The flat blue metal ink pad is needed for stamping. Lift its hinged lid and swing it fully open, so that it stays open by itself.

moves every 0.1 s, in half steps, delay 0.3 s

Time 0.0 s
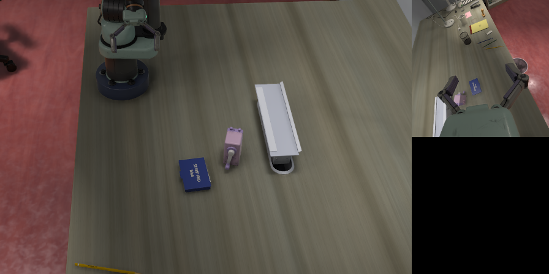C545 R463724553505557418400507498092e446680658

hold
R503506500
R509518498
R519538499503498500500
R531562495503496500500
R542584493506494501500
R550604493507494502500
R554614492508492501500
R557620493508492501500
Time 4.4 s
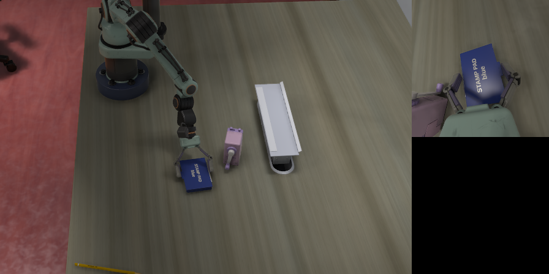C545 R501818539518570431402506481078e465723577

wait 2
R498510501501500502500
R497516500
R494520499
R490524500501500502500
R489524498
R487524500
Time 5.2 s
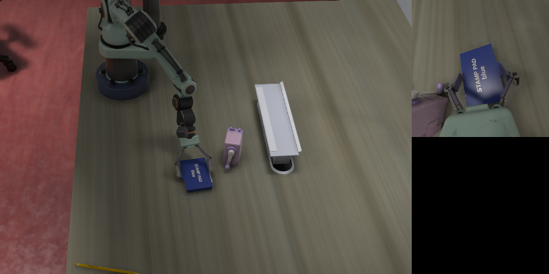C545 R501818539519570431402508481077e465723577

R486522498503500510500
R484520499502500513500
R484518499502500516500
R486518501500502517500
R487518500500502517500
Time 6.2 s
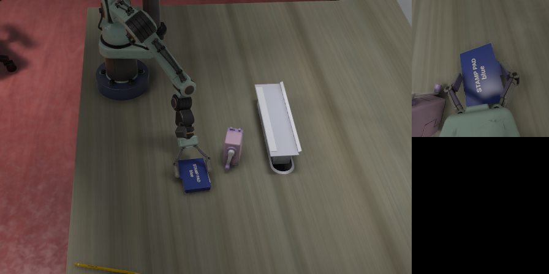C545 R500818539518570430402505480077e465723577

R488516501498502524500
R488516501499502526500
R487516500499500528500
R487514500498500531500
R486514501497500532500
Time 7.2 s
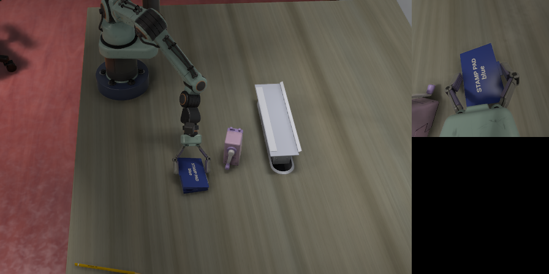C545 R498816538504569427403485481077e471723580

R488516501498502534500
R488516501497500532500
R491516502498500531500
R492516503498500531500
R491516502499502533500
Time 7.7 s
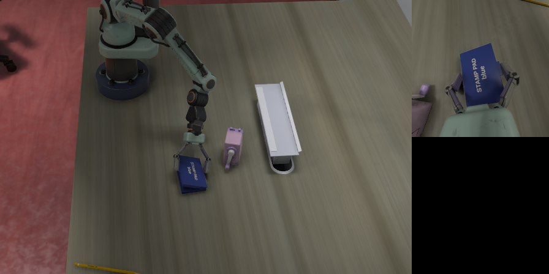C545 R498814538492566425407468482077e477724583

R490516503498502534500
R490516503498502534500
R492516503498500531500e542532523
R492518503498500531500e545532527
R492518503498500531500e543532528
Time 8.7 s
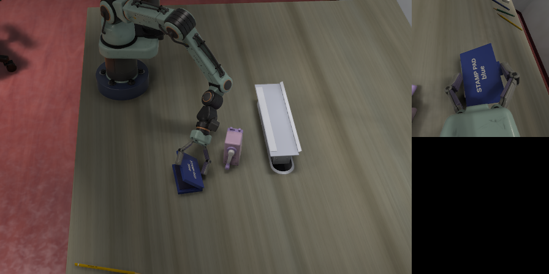C545 R498812538472555421422439486077e490729591

R497504502503500508500e512502513
R495504504
R494504502
R490504500
R489504498
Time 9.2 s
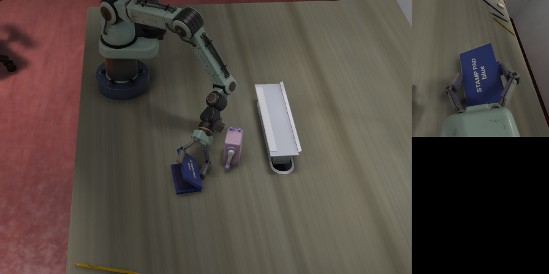C545 R498811538466550420428431487077e494731595

R489504498
R490504500
hold
R494504499
hold
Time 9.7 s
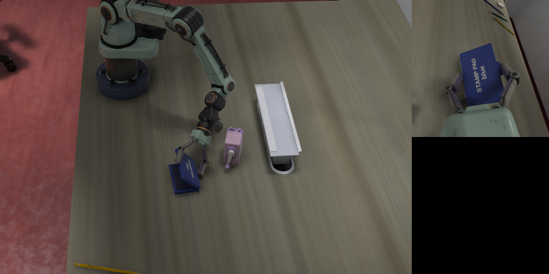C545 R497811538466550421429431487077e494731595

hold
hold
R498504501503500500515
hold
hold
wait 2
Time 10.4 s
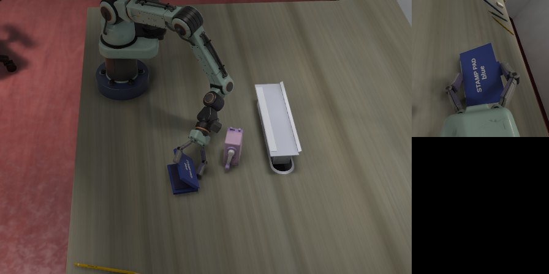C545 R496811538466550421429431487077e494730595

hold
R500496500
R503484508502498486500
R503468515506498471481
R501456514507498460500
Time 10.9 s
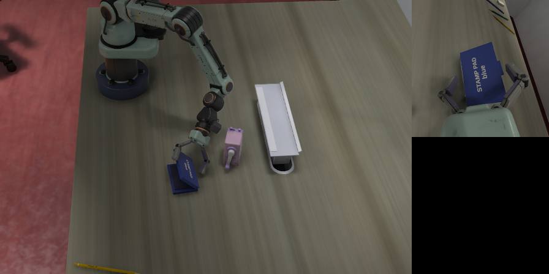C545 R496812538466551421429431486092e494730594

R496452508510498456460
R488452501511500454461
R480456497511500454460
R474462495510500453471
R470468493510500453472
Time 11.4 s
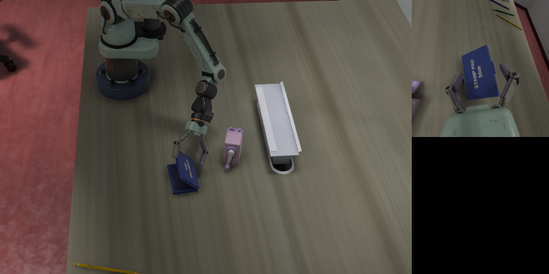C545 R496805540479560423416448482067e487719594

R467474492510500453500
R464482492511500454479
R462490493510500456500
R462498493510500456500
R462506493510500453500
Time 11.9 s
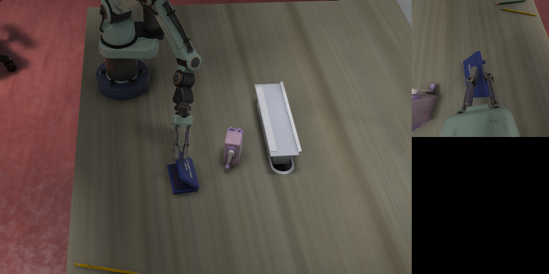C545 R490798539500569428404479480008e471705592

R464512492510500453500
R471516494509500458500
R478522497508500464500e455516476
R483524497507500470500e513516488
R493530498508500467500e570528493
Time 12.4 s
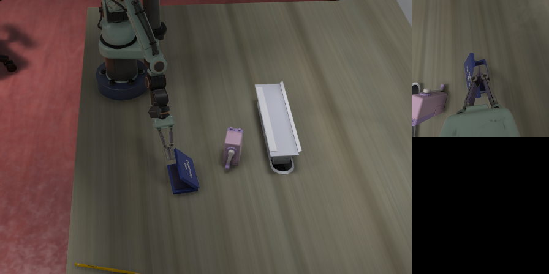C545 R483798538523571433403511479000e455700589

R506538501507500462500e609552489
R510530500505500466500e599556489
Re564542492
hold
hold
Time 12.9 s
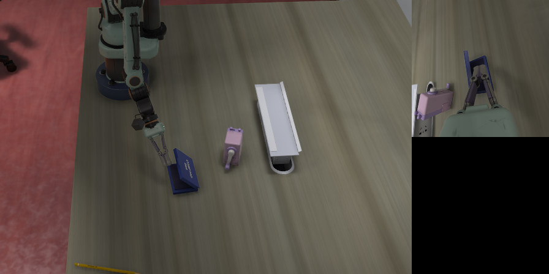C545 R481805537539567437409536481000e458705586

hold
hold
R512522503501500494500
R522540506503500490500
R528550507502500489500
R526544505503500490500
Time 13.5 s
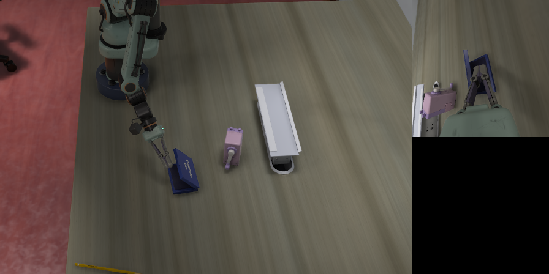C545 R482806537543564437411541481000e466710585

R521536505
R514528505500500497510
R510520503499500498508
R507514502500500500512
R505512504
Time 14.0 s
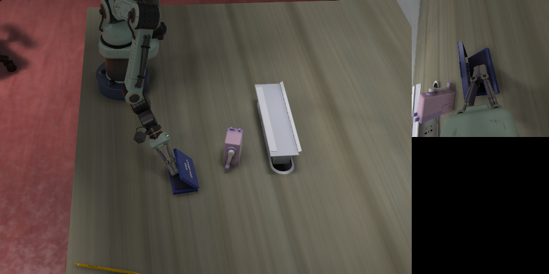C545 R486814538547563438414547482000e468718581

R508512504503500500515
R508510504
R508508507503500500509
R509502506
R509500506503500500509
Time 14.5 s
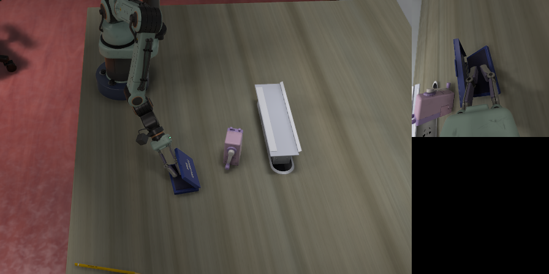C545 R488815538548561437414548481016e469720580

R512496503
R511496502502500499508
R514494502500500500500
R513496500500500500507
R514496502500500503500
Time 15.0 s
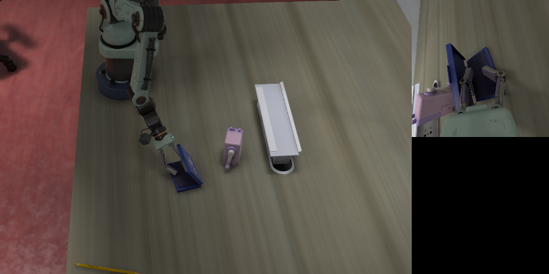C545 R489816539547562438414548482034e470719581

R514498502499500506507
R516498501499500508500
R517500500498500511507
R519500499498500514500
R519502499496500518505
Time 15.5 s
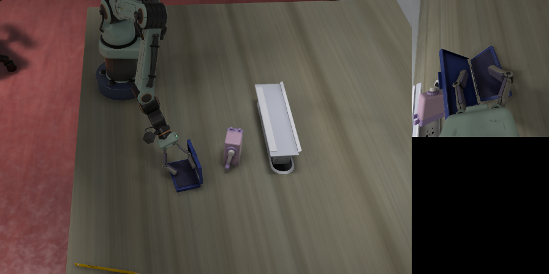C545 R492815540547563438414547482059e472718583

R519504499495500521500
R519506499494500522505
R516508498495500524500
R513508498493500525500
R509508498495500524497
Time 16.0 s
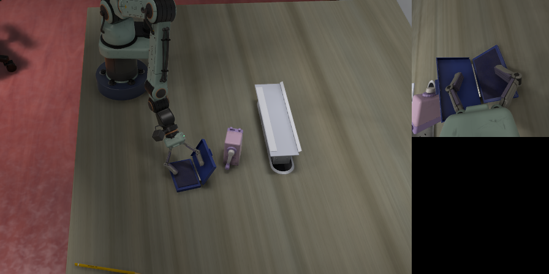C545 R496815539540566437409537481074e478716587

R507508500494500519500
R504508499496500515500
R503506500497500512500
R503504500499500508500
R500504500
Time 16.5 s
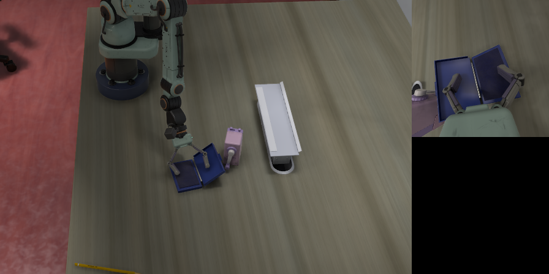C545 R498816539529569434404521480080e484717592

R500504500
hold
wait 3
R498496501503500490503
R497488500505500484500
R497470500507500480500
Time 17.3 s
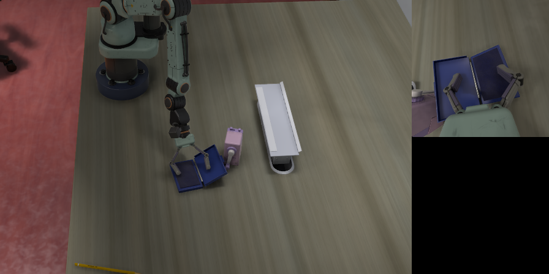C545 R499817539525570433403516480079e486717594

R497452500505500484500
R496430505503500488500
R494414509
R489402518
R485400523
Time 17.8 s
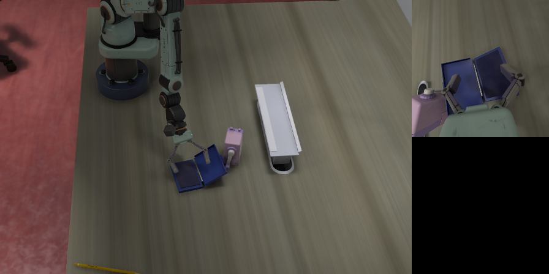C545 R498812539532569435405526480084e482714593

R485414526
R485436523
R490462517
hold
hold
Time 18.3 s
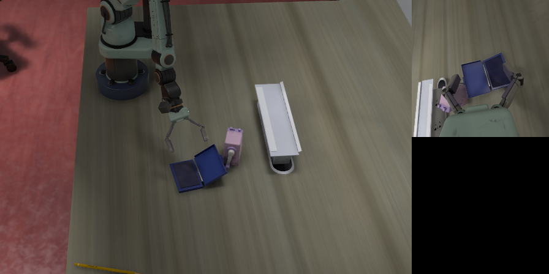C545 R496793543534569436406528480085e474698602

hold
hold
hold
hold
hold
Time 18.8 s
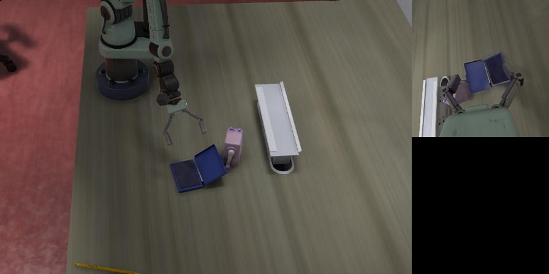C545 R495790545534569436406528480085e471694605

hold
hold
hold
hold
hold
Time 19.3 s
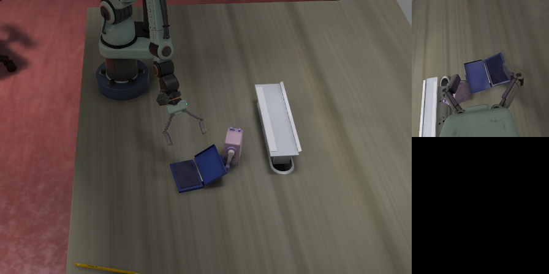C545 R495790545534569436406528480085e471694605

done
